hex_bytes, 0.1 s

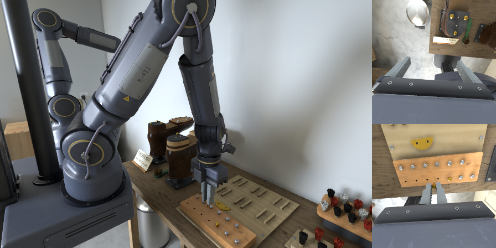R 66 381 519, 0 100 0, 62 0 -78, 10. L -270 133 977, 0 100 0, 63 0 -78, 110. Base. Camera 473, 0 27 96, 100 0 0

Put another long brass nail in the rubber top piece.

852725750800800800FFF8057FC803800800800000800800800
